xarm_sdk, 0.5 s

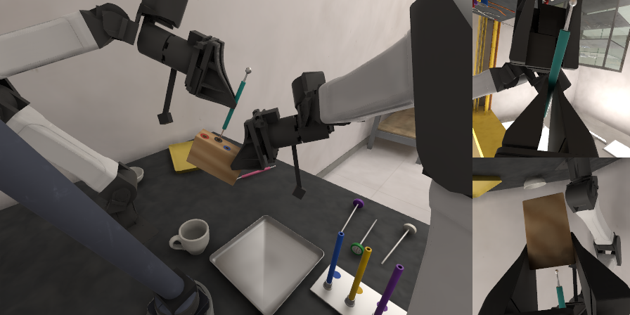R 254 86 1007, -39 87 -32, -92 -40 4, 44. L 256 104 1135, 44 -80 -41, 87 48 1, 8. Camera -97 -207 1275, 66 57 -49, 64 -77 -3
right.set_servo_cartesian([254.5, 86.2, 1006.7, 173.3, 71.2, -73.0])
right.set_gripper_position(496)
left.set_servo_cartesian([256.2, 103.8, 1135.3, 178.8, 65.7, 117.9])
left.set_gripper_position(93)

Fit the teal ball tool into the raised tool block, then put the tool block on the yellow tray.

right.set_servo_cartesian([254.4, 86.4, 1006.8, 173.3, 71.2, -73.1])
right.set_gripper_position(383)
left.set_servo_cartesian([253.9, 110.2, 1122.3, 179.8, 65.8, 119.2])
left.set_gripper_position(62)
